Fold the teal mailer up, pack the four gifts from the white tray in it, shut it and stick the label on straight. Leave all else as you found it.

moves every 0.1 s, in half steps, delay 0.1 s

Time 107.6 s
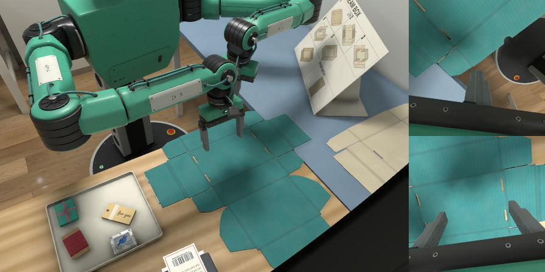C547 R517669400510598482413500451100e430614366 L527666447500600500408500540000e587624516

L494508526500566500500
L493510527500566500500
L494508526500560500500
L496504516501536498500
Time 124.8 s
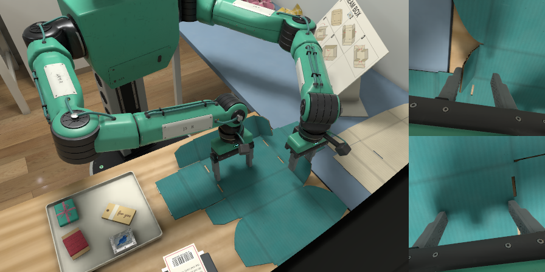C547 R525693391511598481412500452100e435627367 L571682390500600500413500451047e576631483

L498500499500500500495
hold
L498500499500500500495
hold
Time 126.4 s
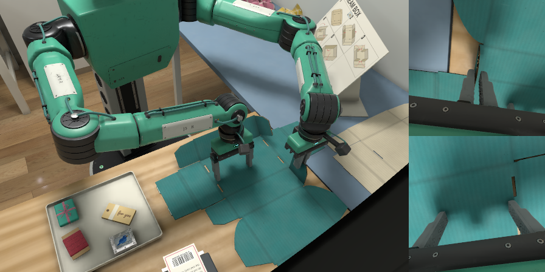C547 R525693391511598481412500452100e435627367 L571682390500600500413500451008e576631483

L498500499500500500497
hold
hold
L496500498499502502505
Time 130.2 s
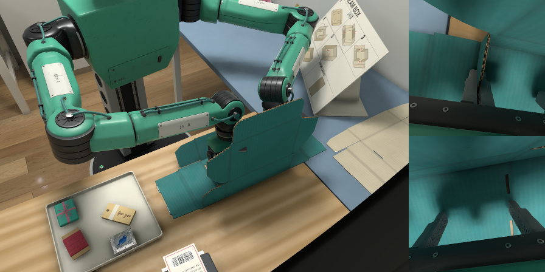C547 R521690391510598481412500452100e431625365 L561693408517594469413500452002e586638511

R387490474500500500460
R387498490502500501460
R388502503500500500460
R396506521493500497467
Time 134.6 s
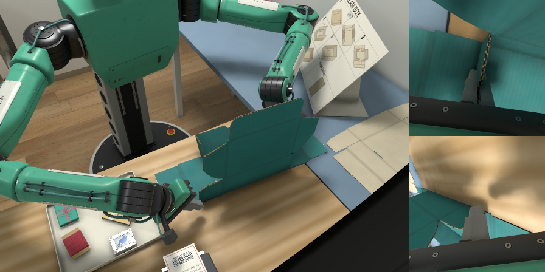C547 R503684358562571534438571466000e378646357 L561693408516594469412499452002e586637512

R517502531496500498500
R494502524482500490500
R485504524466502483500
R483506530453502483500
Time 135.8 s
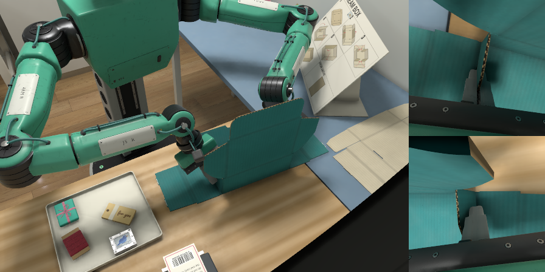C547 R511687379540588474419521445000e405635357 L561693408517594469413499451002e586637512

R561512510497510529500
R551504491500508520500
R539498484
R521498485
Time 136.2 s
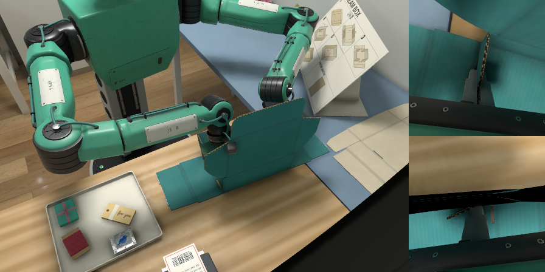C547 R522689381518592467412500452000e427631363 L561693408517593469413500451002e586638511

hold
R496500500
R484498506 L497522503504504502500
R460498512502498494500
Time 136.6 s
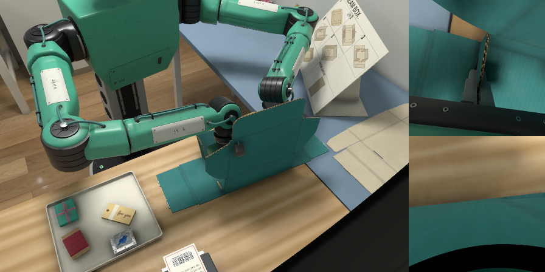C547 R525689380518593467412500452000e430631364 L561693408518593469413500450002e586638511

R439494511506494490500
R434494496512492488500e410504471
R439490481515494489500e405504473
R435476484517498501500e422492480
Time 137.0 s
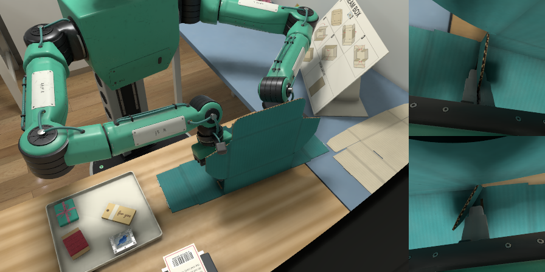C547 R514688381524593472414507450000e417632360 L561693408517593469413500450002e586638511

R431458499515498515500e453476489
R445434518508476532500
R463422530503450538540
R487436531506436533540
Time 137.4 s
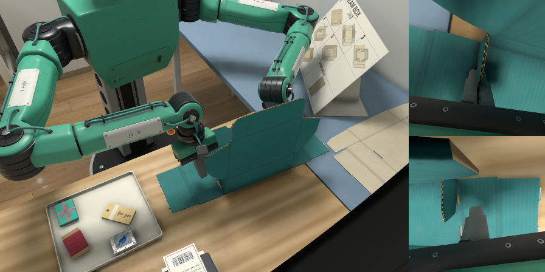C547 R501680381518597482417505444000e406627357 L561693408517593469413500450002e586637512

R503458529513432525540
R509476525517430520540
R508482523516434518540
R505490513511460509539
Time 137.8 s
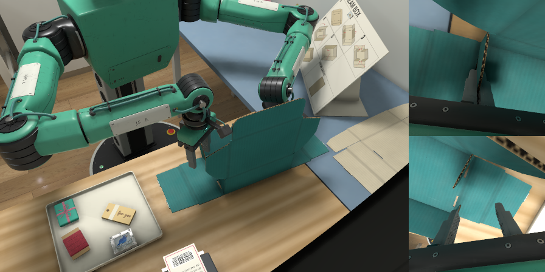C547 R500670387504600495453497412069e412621358 L561693408517593469413500450002e586637511

R502496505505484504500
hold
hold
hold
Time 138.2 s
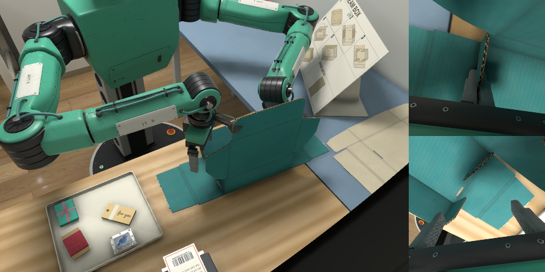C547 R501669389500600500470500404108e414622359 L561693408517593469413500450002e586637511

hold
hold
R500502500
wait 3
R503498508500470500500e504492502
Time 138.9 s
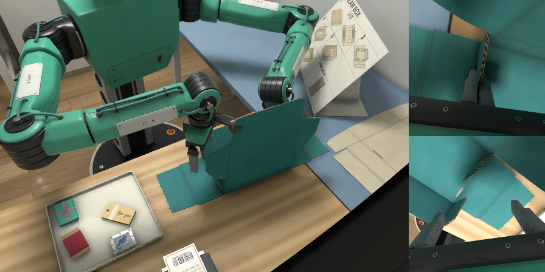C547 R501669389500600500470500405108e414622359 L561693408517593469413500450002e586637511

R506496518500440500500
R506500522500428500500
R504504521500428500500
R502508520500428500500
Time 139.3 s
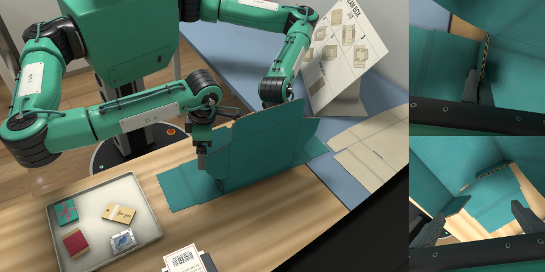C547 R502669391500600500504500400108e416621360 L561693408517593469413500450002e586637511

R502508520502432501500
R501504513502456501500
R500500504500484500500
hold
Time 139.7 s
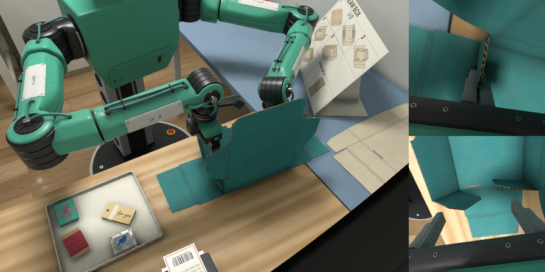C547 R503670395500600501547501412108e418623360 L561693408517593469413500450002e586637511

hold
R505514513500510500500
R509530525500518500500
R507534520
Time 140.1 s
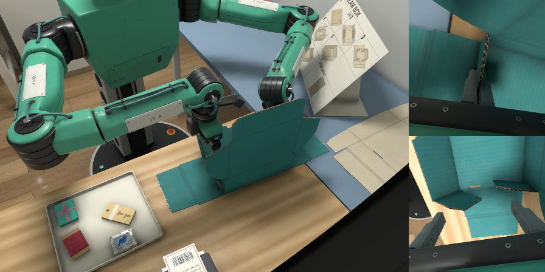C547 R503671396500600500545500411108e419624360 L561693408517593469413500451002e586637511

R504526506
R504514491e498500499
R505506483e500498500
R508506475
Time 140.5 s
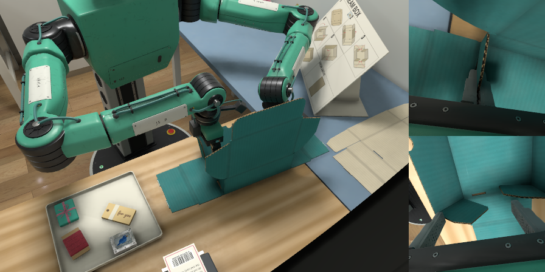C547 R505676398500600501541501409108e421626361 L561693408517593469413500451002e586637511

R509510473498502499500
R508512475
R507514479496500498492
R507514479
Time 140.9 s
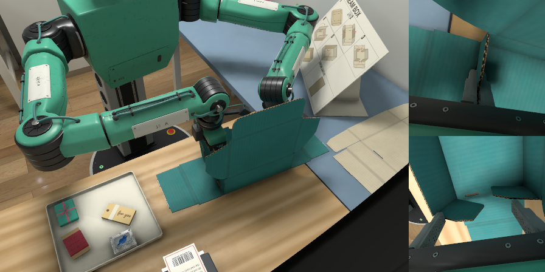C547 R506676395499600503540503409110e421626361 L561693408517593469413500451002e586637511

R507514477494502498481
R507516479
R505518483493502497489
hold
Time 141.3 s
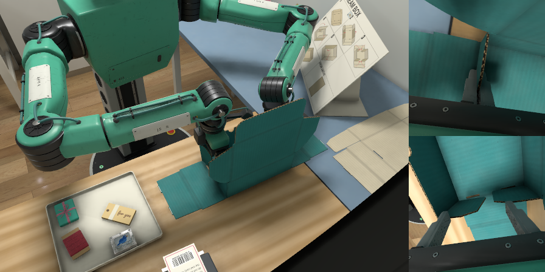C547 R508676391499600503540503409090e421626361 L561693408518593469413500450002e586637511

hold
hold
R500518494
R502518490496500498490
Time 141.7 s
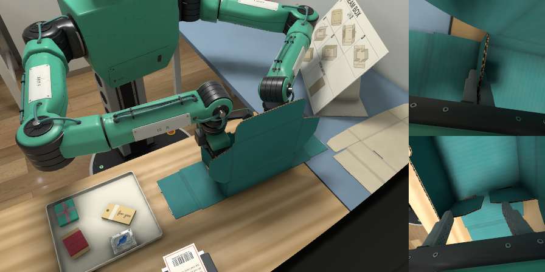C547 R508676390500600502540502408079e421626361 L561693408518593469413500450002e586637511

R502516490
R501516487
hold
hold
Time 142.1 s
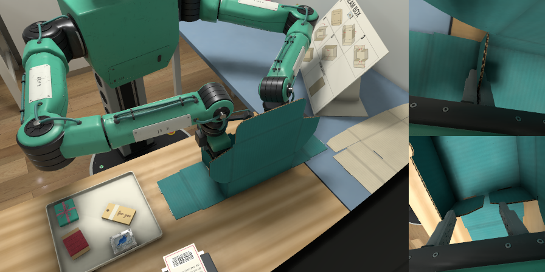C547 R508676390499600503540503408070e421626361 L561693408518593469413500450002e586637511

R502514486
R505514483494500498508
R507514479
R507516483494500498512
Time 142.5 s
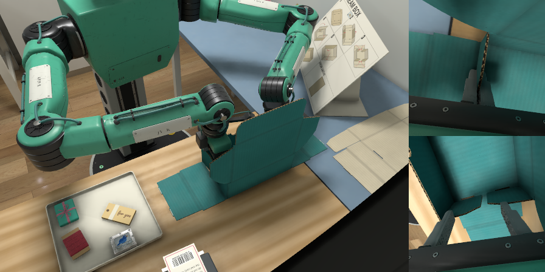C547 R509676388500600503540503408079e421626361 L561693408517593469413500451002e586637511

R504514484
hold
hold
L497510497
L500502494504502502512
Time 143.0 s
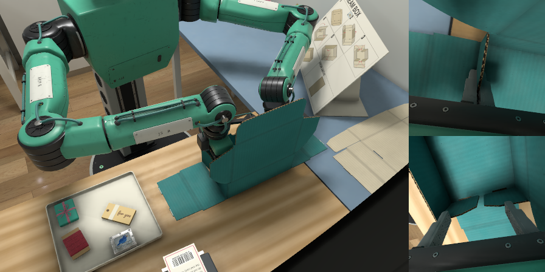C547 R510676387499600503540503409089e422626361 L562693408517594469413500451002e586637511

L501496492504502502500
R500514496494500498500 L502494490502502501500
L499490493
L494488493496500498500
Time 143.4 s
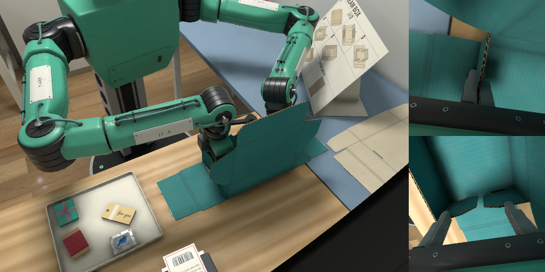C547 R510676386500600502540502408087e422626361 L562692407516595472412500452003e585637510

L485488494493500497500
L476490490492500494506
L465494481490500494500
L456498471490500494515
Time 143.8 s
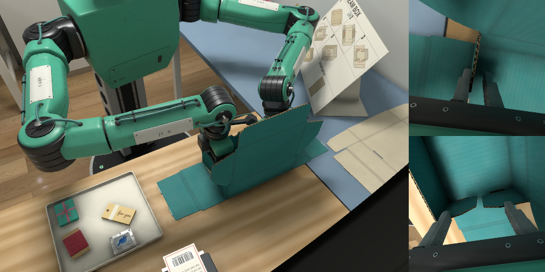C547 R510676386500600501540501408087e421626361 L560690405518593468412500452020e585636509

L459498463496500498500
L469498459504500502500
L485498459505500504500
L493500465503500503500
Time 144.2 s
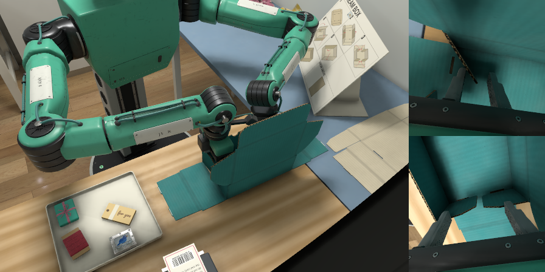C547 R510676386500600501540501408087e422626361 L552690398519592465412500452036e583637500

L499500478502500501500e491496475
hold
L500498506
L499498517
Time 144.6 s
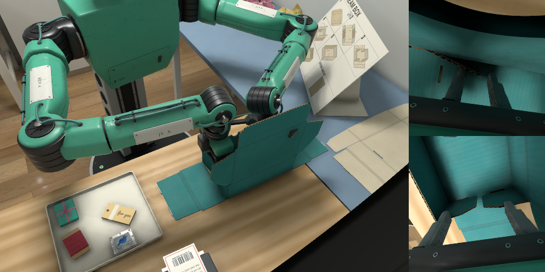C547 R510676386500600501540501408087e422626361 L551690393518593467412500452035e581637495

L507498535
L518500551
L531500550504500502500
L541494543507500505500
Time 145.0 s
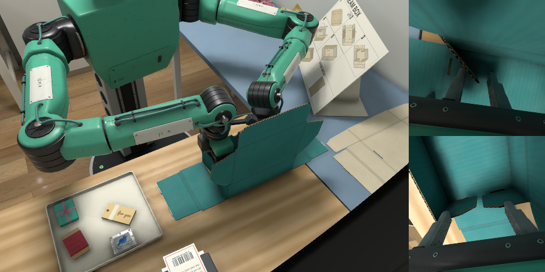C547 R510676386500600501540501408087e422626361 L553690400518593467413500452035e583637502

L541470547510500506500
L531442556511500505500e513464547
L511418557513500505500e509452534
L501416550514500508465
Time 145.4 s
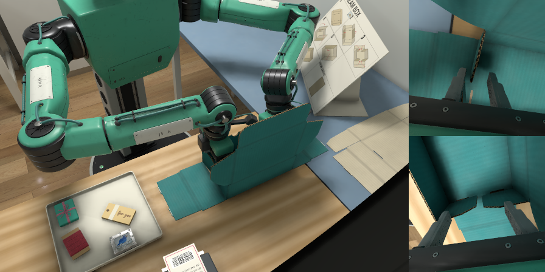C547 R510676386500600501540501408087e421626361 L561684410515595473412500452035e586633512

L529448545516500509500
L570488545516500509500
L593516548516500509500
L593528548516500509500
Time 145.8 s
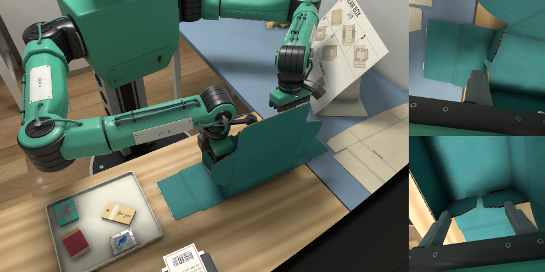C547 R510676386500600501540501408087e422626361 L568673420509598482412500452000e587628519

L584544544517500507500e502512527
L577556543515500506500e501510518
R495518502 L577562543515500506500
R495520502 L572560541513500505500
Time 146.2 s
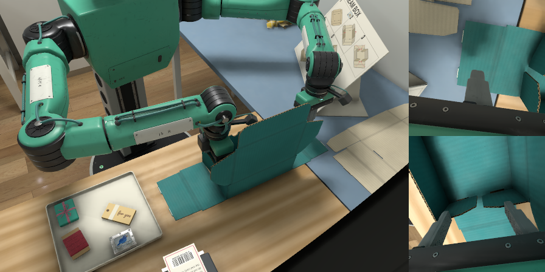C547 R510676386500600501540501408087e421626361 L587682429503600494412500452000e588630526

R495524502 L544546525509500504500
R496528500 L515532511
L498522499
L496522498
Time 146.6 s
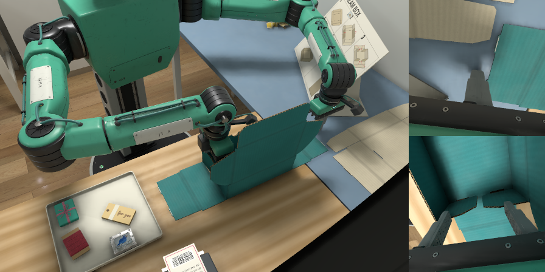C547 R510676386500600501540501408087e421627361 L597692435499600500412499452000e588634528

L499514497
hold
hold
L493502486
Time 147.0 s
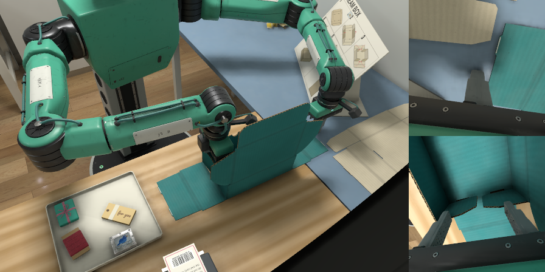C547 R510676386501600501540501408087e421627361 L597695435500600500412500452000e588635528

L487500475500502500500
L483500473
L485498485
L490490494
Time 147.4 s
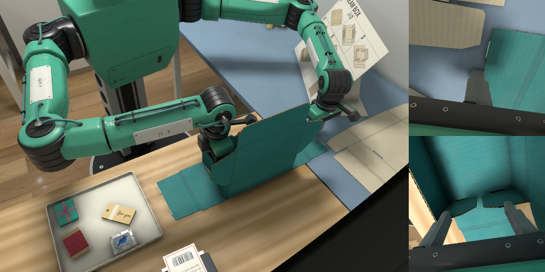C547 R510676386500600501540501408087e421627361 L595695432500600501412500452000e587635524

R497528503 L488482493
L488472493
L484466491
L480462490
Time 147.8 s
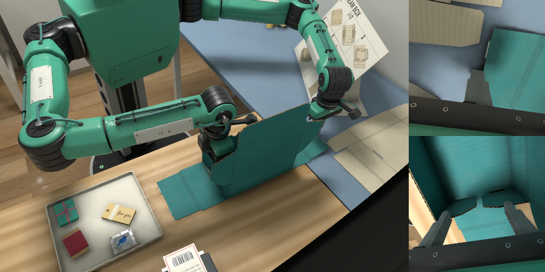C547 R510676386500600501540501408087e421627361 L595691432500600501412501452000e588634524

L479464489e500482489
Re503508499 L476466485
L472468484
L468472482
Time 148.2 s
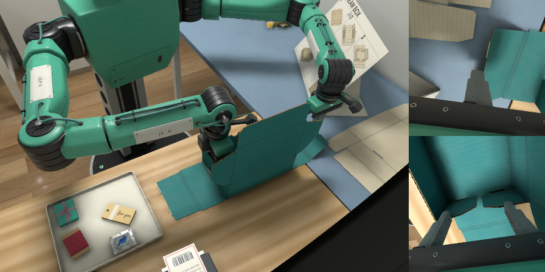C547 R510676386500600501540501408087e421626361 L592684430501600501412501452000e588630523

L465478481497502503500
L455490477493502512500
L449504472489500521500
L449514472486500529500
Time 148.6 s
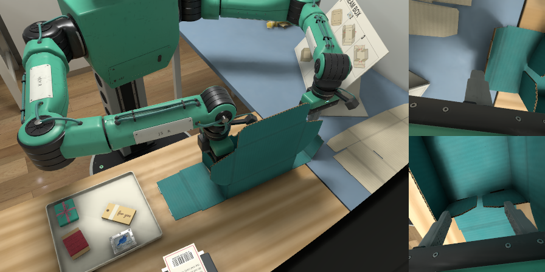C547 R510676386500600501540501408087e422626361 L585680426496600498412495453000e587629521

L456510475484500528500
L475518487487500521500
L494530498492500514500
L507538505498500506500
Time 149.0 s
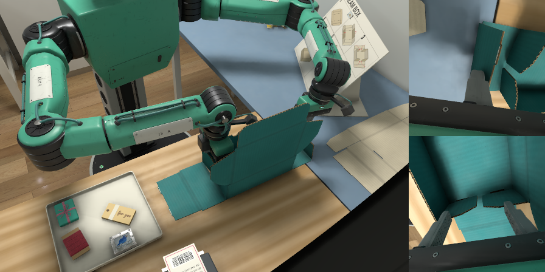C547 R510676386500600501540501408087e421626361 L578683423479597489414476454000e587634521

L512538507502500496500
L512538507508500486500
L509534504512500477500
L502528501514500471500
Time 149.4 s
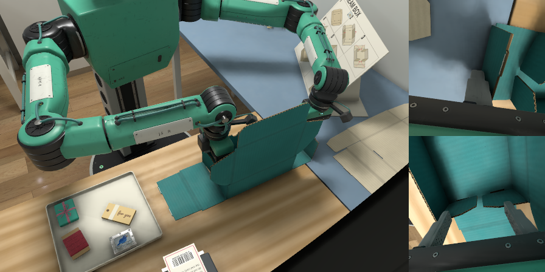C547 R510676386500600501540501408087e421626361 L581691424483598491413481454000e587636522

L496518498513500473500
L488508493509500484500
L480502490
L484494491
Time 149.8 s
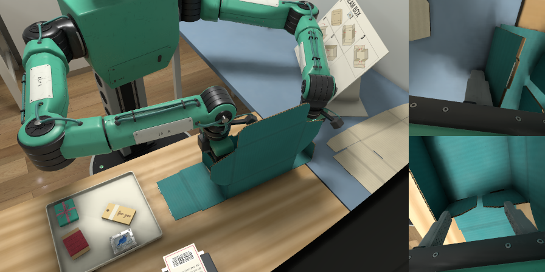C547 R510676386500600501540501408087e422626361 L580694424498600499412498453000e587636517

L488484493
L486472492498500506500e501484498
L484464491493500512500e501490503
L485462494489500521500e502500516
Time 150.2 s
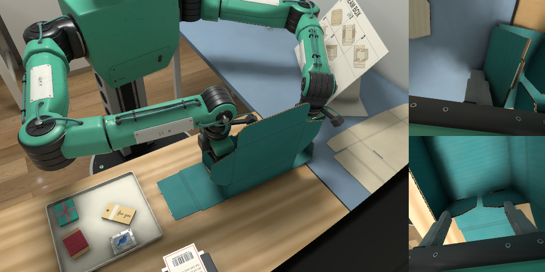C547 R510676386500600501540501409087e422626361 L579691423497600498412496452000e587634517

L491468496484502528520e503508525
L493474497482500533500e503510529
L491478496479500539540
L484490491479500541526
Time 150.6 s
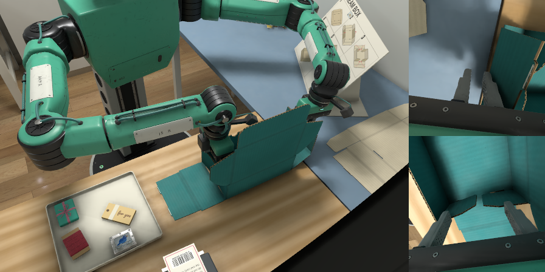C547 R510676386500600501540501409087e421626361 L579684423477597488415474454029e587635522

L477504488479500541530
L482506490487500525500
L490508494496500509500
L493506495500500500500
